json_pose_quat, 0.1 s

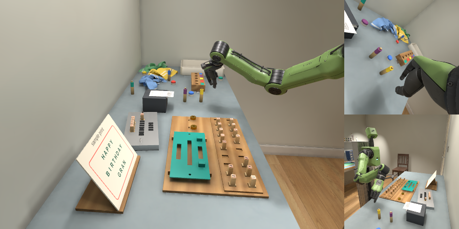R 456 -572 113, -28 -16 -95, 32 -95 6, 11, tips 15 28 124, 15 66 125, 7 43 74, -10 40 66. Base. Camera 661 582 482, -1 -91 -42, -100 0 3
{"arm": {"position": [0.456, -0.572, 0.113], "rotation": [0.056, 0.974, 0.156, -0.152], "gripper": 0.011, "thumb": [0.015, 0.028, 0.124], "index": [0.015, 0.066, 0.125], "middle": [0.007, 0.043, 0.074], "ring": [-0.010, 0.040, 0.066]}, "base": [0.000, 0.000, 0.000]}

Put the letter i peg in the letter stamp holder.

{"arm": {"position": [0.449, -0.574, 0.113], "rotation": [0.060, 0.976, 0.143, -0.153], "index": [0.016, 0.065, 0.125]}}
